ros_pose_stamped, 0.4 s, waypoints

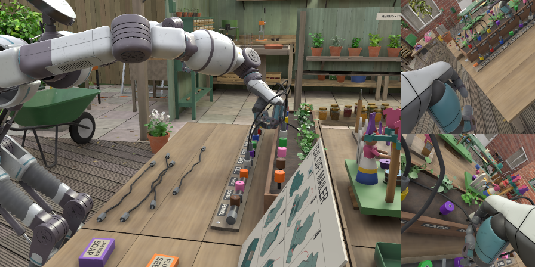R 953 24 120, -12 -23 -97, 88 -47 0, 0, tips 24 48 133, 28 65 136, 8 55 91. L 565 556 236, -1 0 -100, -98 18 1, 10, tips 24 -37 133, 26 -80 135, 8 -54 93. Base. Camera 1030 -1326 499, -21 94 -28, 98 22 -1
right_pose: {position: {x: 0.9527, y: 0.0235, z: 0.1201}, orientation: {x: 0.851, y: 0.508, z: -0.112, w: 0.069}}
right_gripper: {position: 0.0000}
right_thumb: {thumb_x: 0.0243, thumb_y: 0.0482, thumb_z: 0.1332}
right_index: {index_x: 0.0279, index_y: 0.0649, index_z: 0.1355}
right_middle: {middle_x: 0.0082, middle_y: 0.0545, middle_z: 0.0912}
left_pose: {position: {x: 0.5645, y: 0.5564, z: 0.2363}, orientation: {x: 0.639, y: -0.769, z: -0.001, w: 0.003}}
left_gripper: {position: 0.0095}
left_thumb: {thumb_x: 0.0241, thumb_y: -0.0370, thumb_z: 0.1332}
left_index: {index_x: 0.0262, index_y: -0.0798, index_z: 0.1352}
left_middle: {middle_x: 0.0082, middle_y: -0.0541, middle_z: 0.0927}
base: {forward: 0.0000, left: 0.0000, turn_left: 0.000}

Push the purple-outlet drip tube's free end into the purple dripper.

right_pose: {position: {x: 0.9522, y: 0.0255, z: 0.1361}, orientation: {x: 0.851, y: 0.509, z: -0.114, w: 0.068}}
right_thumb: {thumb_x: 0.0246, thumb_y: 0.0494, thumb_z: 0.1323}
right_index: {index_x: 0.0281, index_y: 0.0628, index_z: 0.1346}
right_middle: {middle_x: 0.0086, middle_y: 0.0544, middle_z: 0.0861}
left_pose: {position: {x: 0.5645, y: 0.5563, z: 0.2366}, orientation: {x: 0.639, y: -0.769, z: -0.001, w: 0.003}}
left_gripper: {position: 0.0094}
left_thumb: {thumb_x: 0.0242, thumb_y: -0.0368, thumb_z: 0.1331}
left_index: {index_x: 0.0262, index_y: -0.0795, index_z: 0.1351}
left_middle: {middle_x: 0.0080, middle_y: -0.0542, middle_z: 0.0928}
